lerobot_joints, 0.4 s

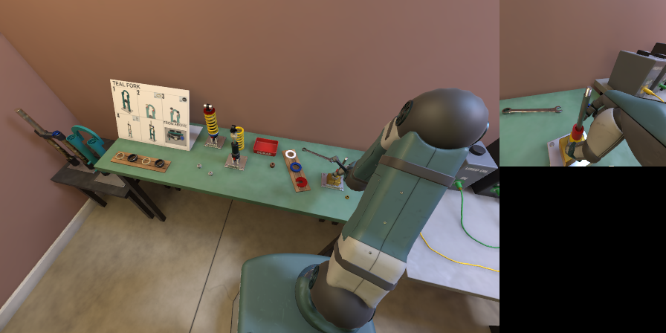R joints 26 34 131 -31 43, 533 -190 92, 42 25 -87, 52 -85 0, 31, tips 15 16 124, 15 78 125, 6 44 68. Torso joints 655. Base. Camera 14 176 798, 60 3 -80, 4 -100 0
{"j1.pos": 25.8, "j2.pos": 34.1, "j3.pos": 130.5, "j4.pos": -30.5, "j5.pos": 42.9, "grip.pos": 32, "thumb_x.pos": 15.1, "thumb_y.pos": 15.6, "thumb_z.pos": 123.9, "index_x.pos": 15.4, "index_y.pos": 78.1, "index_z.pos": 125.4, "middle_x.pos": 6.4, "middle_y.pos": 44.3, "middle_z.pos": 68.3, "t1.pos": 654.9, "forward.pos": 0.0, "left.pos": 0.0, "turn_left.pos": 0.0}

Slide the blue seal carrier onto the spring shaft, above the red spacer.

{"j1.pos": 26.6, "j2.pos": 31.3, "j3.pos": 131.8, "j4.pos": -29.0, "j5.pos": 43.0, "grip.pos": 33, "thumb_x.pos": 15.2, "thumb_y.pos": 15.1, "thumb_z.pos": 123.9, "index_x.pos": 15.4, "index_y.pos": 79.1, "index_z.pos": 125.3, "middle_x.pos": 6.0, "middle_y.pos": 43.8, "middle_z.pos": 73.8, "t1.pos": 655.0, "forward.pos": 0.0, "left.pos": 0.0, "turn_left.pos": 0.0}
